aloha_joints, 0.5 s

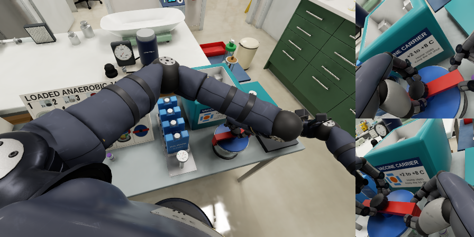R joints 53 41 -71 69 140 -60 -23, 521 -109 134, -57 67 -47, 76 65 0, 11, tips 15 28 124, 15 62 126, 7 45 62, -10 43 56, -22 42 51. L joints 79 -2 -96 92 54 -113 136, 471 -49 158, 0 1 -100, -70 -71 0, 31, tips 15 -23 124, 24 -69 125, 6 -68 125, -10 -40 66, -21 -40 59. Torso joints 732. Base. Camera 116 30 652, 52 24 -82, 42 -91 0
[1.379, -0.032, -1.683, 1.601, 0.945, -1.967, 2.376, 0.32, 0.015, -0.023, 0.124, 0.024, -0.069, 0.125, 0.006, -0.068, 0.125, -0.010, -0.040, 0.066, -0.021, -0.040, 0.059, 0.930, 0.718, -1.237, 1.203, 2.442, -1.053, -0.408, 0.11, 0.015, 0.028, 0.124, 0.015, 0.062, 0.126, 0.007, 0.045, 0.062, -0.010, 0.043, 0.056, -0.022, 0.042, 0.051, 0.732, 0.000, 0.000, 0.000]

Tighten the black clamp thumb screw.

[1.512, 0.148, -1.825, 1.864, 0.822, -1.545, 1.920, 0.14, 0.016, -0.037, 0.121, 0.023, -0.064, 0.124, 0.006, -0.061, 0.123, -0.010, -0.040, 0.061, -0.020, -0.041, 0.055, 0.930, 0.717, -1.237, 1.202, 2.442, -1.053, -0.408, 0.00, 0.016, 0.037, 0.122, 0.016, 0.053, 0.123, 0.007, 0.045, 0.062, -0.010, 0.043, 0.056, -0.022, 0.042, 0.051, 0.731, 0.000, 0.000, 0.000]
